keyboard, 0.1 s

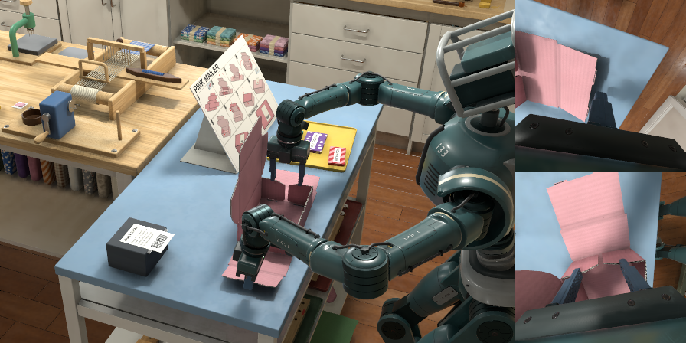R 111 1114 1635, 0 100 -1, 96 0 -29, 69. L 9 1156 1248, -9 99 10, -29 7 -96, 0. Base. Camera 1199, 1 56 83, 100 -3 0

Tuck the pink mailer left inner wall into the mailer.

L> d1 f2 w4 i2 l1
